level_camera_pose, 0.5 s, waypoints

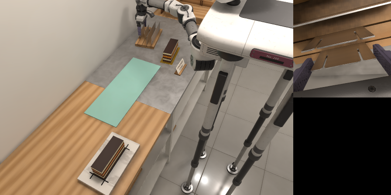R -53 915 1495, -1 100 0, -30 0 -95, 110. Base. Camera 984, -2 74 67, 100 2 0
R487729624499600500470500405110 B500500500

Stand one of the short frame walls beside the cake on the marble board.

R487732624499600501471500404103
